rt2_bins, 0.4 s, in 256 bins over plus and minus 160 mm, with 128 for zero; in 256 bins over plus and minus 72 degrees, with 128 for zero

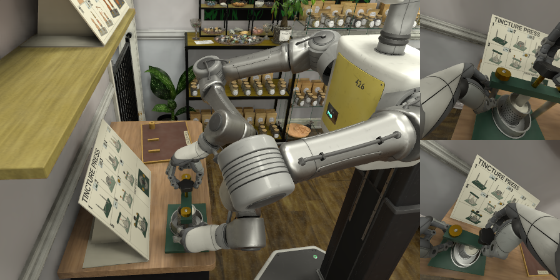R 561 -29 956, 0 1 -100, 96 -29 0, 41, tips 14 21 134, 26 78 136, 7 78 135, -11 47 60. L 567 52 844, 20 -74 -64, -97 -26 0, 8, tips 16 -38 134, 26 -61 136, 7 -62 135, -11 -46 60. Base. Camera 611 691 1600, -14 -82 -56, -99 15 2

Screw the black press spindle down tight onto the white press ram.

0 128 128 128 129 128 140 138 127 123 128 128 133 128 128 132 128 128 128 129 128 128 128 128 128 128 255 127 128 128 128 128 128 128 128 128 128 128 128 128 128 128
